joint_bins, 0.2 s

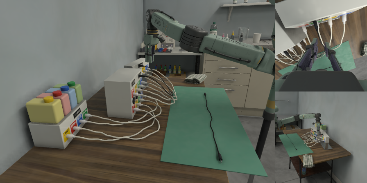R joints 15 105 82 61 -97 -99 -31, 672 -474 986, 7 -7 -100, -72 -69 0, 22. Torso joints 618. Base. Camera 857 640 1229, -8 -92 -37, -99 10 -4

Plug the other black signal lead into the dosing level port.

116 126 122 159 123 130 136 46 130 128 128 128
